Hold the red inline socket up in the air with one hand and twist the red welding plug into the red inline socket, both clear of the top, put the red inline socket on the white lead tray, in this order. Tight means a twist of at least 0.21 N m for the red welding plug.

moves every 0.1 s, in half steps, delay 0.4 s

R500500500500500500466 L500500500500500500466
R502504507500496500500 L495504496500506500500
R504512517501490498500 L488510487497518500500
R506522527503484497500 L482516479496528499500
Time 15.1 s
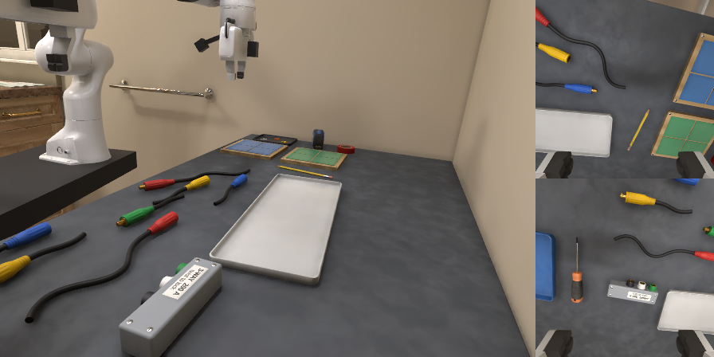C519 R441511343500600500517500599080e327431371 L480519491500600500517500599080e375436540

R508526531501480496500 L478520473494534498500
R508528533501478496500 L475522471494536498500
R508528533502478494500 L474522472496538499500
R508528533504478495500 L474522472496538499500
R510528535504478495500 L475522471494536498500
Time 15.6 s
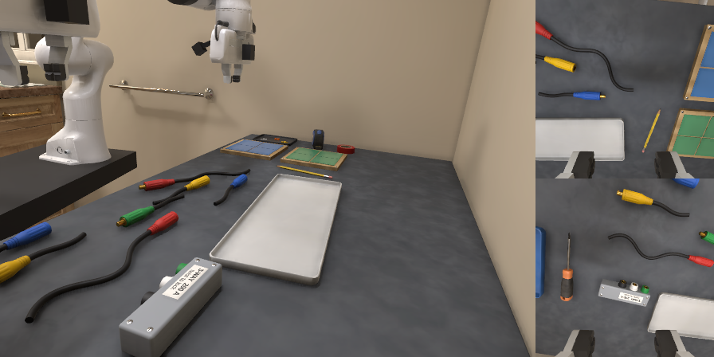C519 R442514347501600501508499600046e328431372 L477521488500600498532502595046e374435540

R508528533501478496500 L475524471494536498500
R508528533502478494500 L475522473496536499500
R510528535504478495500 L475524473494536500500
R508530533503478497500 L477524472493536499500
R509530532501480496500 L474526472494536498500
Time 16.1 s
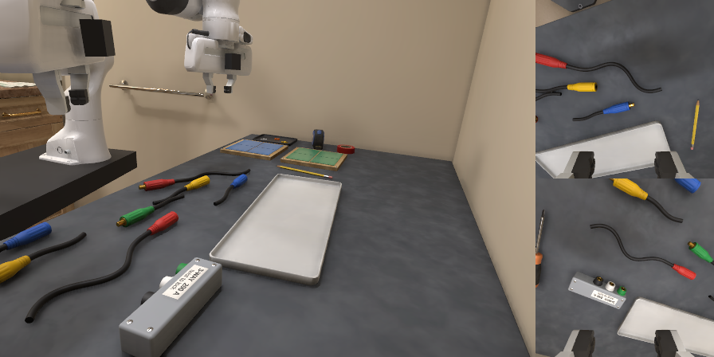C519 R444522357505600504486497599046e330431372 L471528480500600493563505577046e373435539

R508528533502480494500 L475524473496536499500
R506530532504478495500 L475524473494536500500
R508530531504478495500 L475526473493538499500
R509530532502478494500 L475524473494538498500
R508530533502478494500 L475524473496536499500
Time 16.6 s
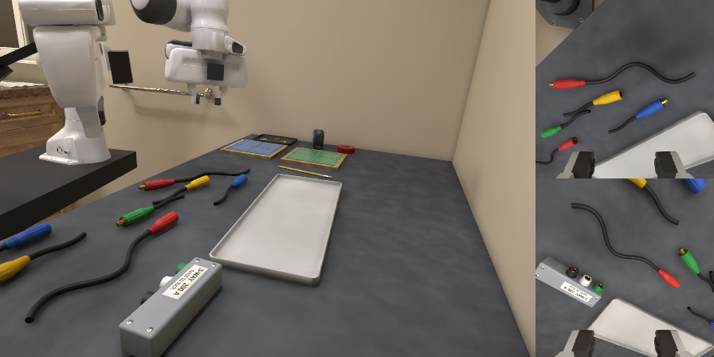C519 R447529366508599507466496594046e333432372 L464534472498599488586508550046e373435537

R506532532503478497500 L475526473496536499500
R508530531503480497500 L477528475494536498500
R508532531502480494500 L477528475493536499500
R506532529502478494500 L477526475494536500500
R506532529504478495500 L478526476496536499500
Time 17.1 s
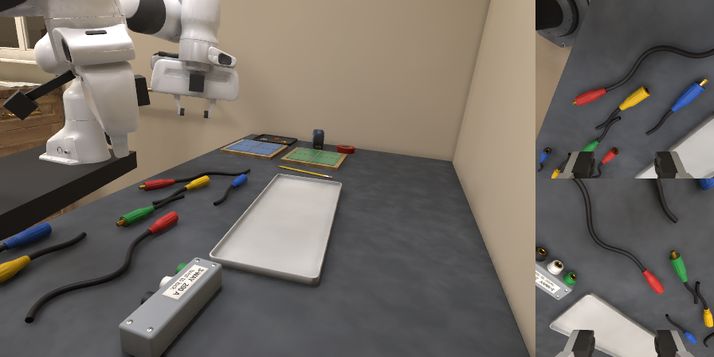C519 R449538375510599512446495584046e338433373 L457541465494599485598509515046e374436535

R508532531503478497500 L478528476494536498500
R506534529501478496500 L478530476494536498500
R508534528502480494500 L480532477494536500500
R506536527504480495500 L480532477494536500500
R506536527504478495500 L479532479494536498500
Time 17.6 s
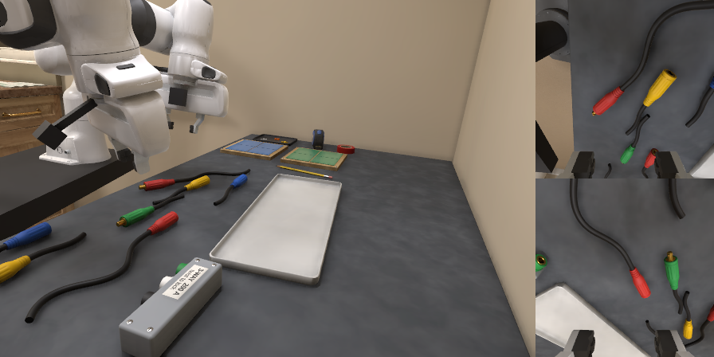C519 R451547383510598517430495571046e345435374 L451548458489598483598507480046e378438532

R506536524502478494500 L480532480494536498500
R506536521501478496500 L482534481496536499500
R506538521503480497500 L486536485496536499500
R504536517503482497500 L486536488494534500500
R504532511501484496500 L491530492494528500500
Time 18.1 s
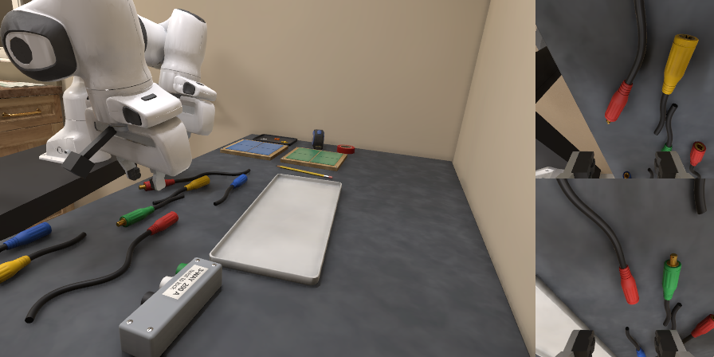C519 R453556391511597521416497554046e353438374 L445557452484597483584504446046e383441529

R502526507501486496500 L495524496496520499500
R500516503501492498500 L497514497498512499500
R500506500 L497508497
hold
hold
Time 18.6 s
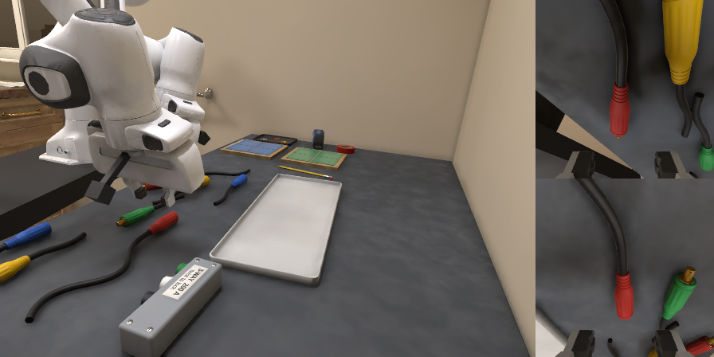C519 R454566395510597524408500538046e361442374 L442566448480597484564501423046e389445527

R502502501 L500502503
R503516503 L499514507
R503532505 L498528509
R503544505 L496544505
R502548507 L493548502
R503542505 L496540499
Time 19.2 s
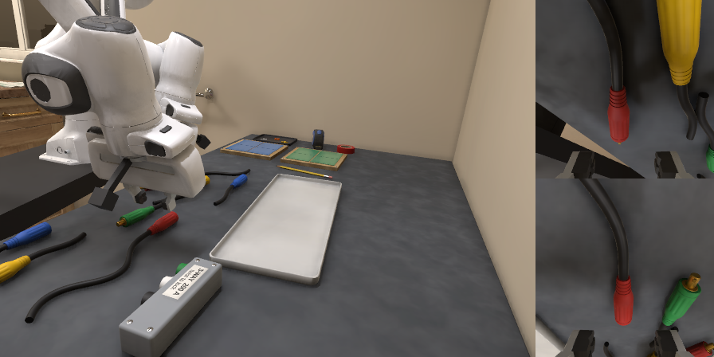C519 R454567395510596525407500536046e363443374 L441568448479597484561500421046e391446526

R502528504 L498528499
R502512501 L498514499
hold
hold
R500498500500500500460 L499500502500500500460
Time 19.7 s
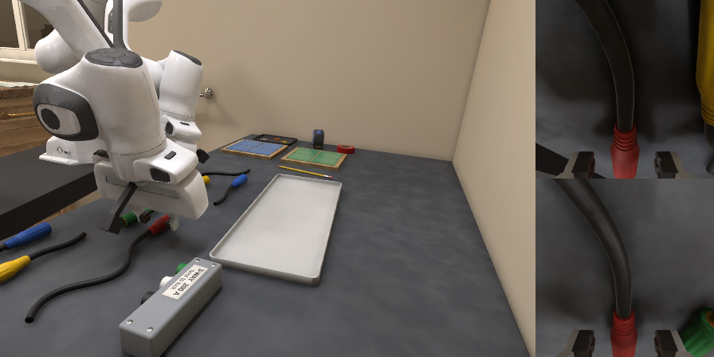C519 R455578397509596525407499536046e370448374 L440578449479597484561500421046e395450524

R500500500500500500460 L500500500500500500460
R500500500500500500460 L500500500500500500460
hold
R500500500500500500462
L500500500500500500473
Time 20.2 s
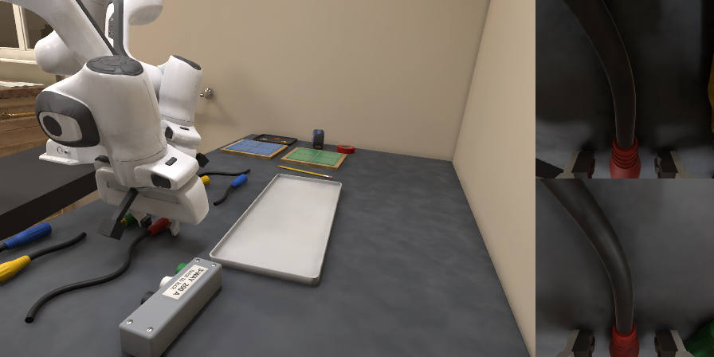C519 R455580397509596525407500536046e371449373 L440580449479597484561500421046e396451523

hold
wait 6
R500482500500498500500 L500482500499498502500
R502464501500496500500 L501462498499494502500
R504444501500492503500 L506442500500482503500
R507436501501486508500 L508434499505472507500
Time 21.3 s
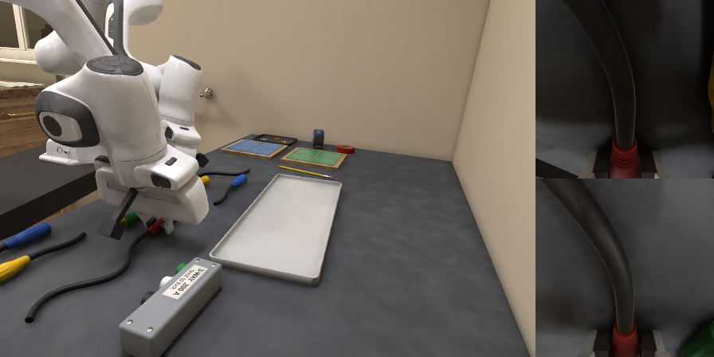C519 R455580397509596525407500536021e371449373 L440580449479597484561500421020e396451523

R510430501501482508500 L516428500503466508500
R511432502501482508500 L518428497503466508500
R515434505501484508500 L523432498503466508500
R519434506499484510500 L527434497502468507500
R522436508499482510500 L531434498502468507500
